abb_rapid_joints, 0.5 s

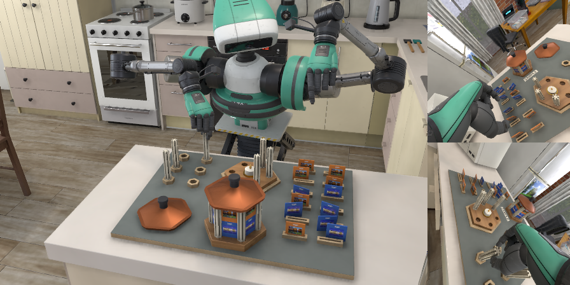R joints 117 43 -83 121 -89 67 -150, 430 3 121, -1 -1 -100, 62 79 -1, 11, tips 15 29 125, 15 67 125, 7 43 74, -10 40 66, -22 39 60. L joints -10 102 73 115 98 -102 41, 400 330 289, -1 2 -100, -99 -12 1, 29, tips 15 -16 124, 15 -77 126, 6 -43 74, -10 -40 66, -22 -39 60. Torso joints 182. Base. Camera 1478 558 718, -79 -40 -47, -43 90 -3
T_ROB_R: MoveAbsJ [116.5,43.1,-82.9,120.6,-89.1,66.8,-150.2], vmax, fine, tool0;
T_ROB_R: g_MoveTo 11.4;
T_ROB_R: Set_thumb [15.2,28.7,124.5];
T_ROB_R: Set_index [15.1,66.8,125.3];
T_ROB_R: Set_middle [6.7,43.3,74.0];
T_ROB_R: Set_ring [-9.9,40.0,65.9];
T_ROB_R: Set_little [-21.6,38.9,59.8];
T_ROB_L: MoveAbsJ [-10.4,102.4,72.6,114.6,97.6,-102.4,41.1], vmax, fine, tool0;
T_ROB_L: g_MoveTo 29.2;
T_ROB_L: Set_thumb [14.9,-16.2,124.4];
T_ROB_L: Set_index [14.9,-77.4,125.8];
T_ROB_L: Set_middle [6.3,-43.5,73.9];
T_ROB_L: Set_ring [-10.0,-40.0,66.4];
T_ROB_L: Set_little [-21.6,-39.4,59.9];
Set_torso [182.1];
Set_base [0.0,0.0,0.0];

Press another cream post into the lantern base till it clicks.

T_ROB_R: MoveAbsJ [116.3,43.1,-83.1,120.6,-89.4,66.7,-150.2], vmax, fine, tool0;
T_ROB_R: g_MoveTo 2.9;
T_ROB_R: Set_thumb [15.2,34.6,124.6];
T_ROB_R: Set_index [16.1,59.5,125.3];
T_ROB_R: Set_middle [6.7,43.4,74.3];
T_ROB_R: Set_ring [-9.9,39.9,65.8];
T_ROB_R: Set_little [-21.1,39.2,59.1];
T_ROB_L: MoveAbsJ [-10.4,102.3,72.6,114.6,97.6,-102.3,41.1], vmax, fine, tool0;
T_ROB_L: g_MoveTo 29.5;
T_ROB_L: Set_thumb [15.0,-16.1,124.4];
T_ROB_L: Set_index [14.9,-77.1,125.8];
T_ROB_L: Set_middle [6.3,-43.8,73.2];
T_ROB_L: Set_ring [-10.1,-40.6,66.3];
T_ROB_L: Set_little [-21.3,-39.4,59.5];
Set_base [0.0,0.1,0.0];
